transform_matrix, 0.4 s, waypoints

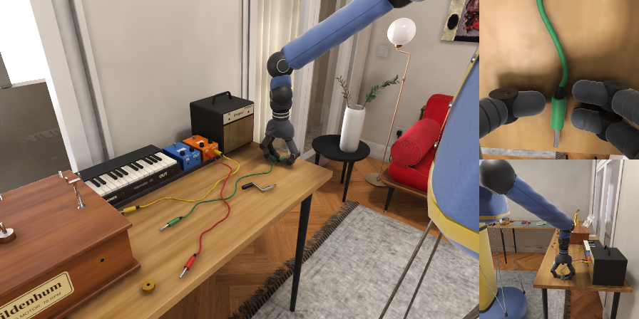R 658 -445 782, -3 -4 -100, 99 -12 -2, 24, tips 0 -24 158, 15 21 159, -15 22 160. Base. Camera 172 487 1355, 52 -71 -48, -81 -59 0
matrix: 0.123 0.992 -0.030 0.658 0.991 -0.124 -0.045 -0.445 -0.048 -0.024 -0.999 0.782; gripper: 0.024; thumb: 0.000 -0.024 0.158; index: 0.015 0.021 0.159; middle: -0.015 0.022 0.160
base: 0.000 0.000 0.000

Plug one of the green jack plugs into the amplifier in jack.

matrix: 0.121 0.992 -0.033 0.658 0.991 -0.123 -0.046 -0.446 -0.050 -0.027 -0.998 0.782; gripper: 0.012; thumb: 0.000 -0.018 0.158; index: 0.015 0.016 0.160; middle: -0.015 0.015 0.160
base: 0.000 0.000 -0.001
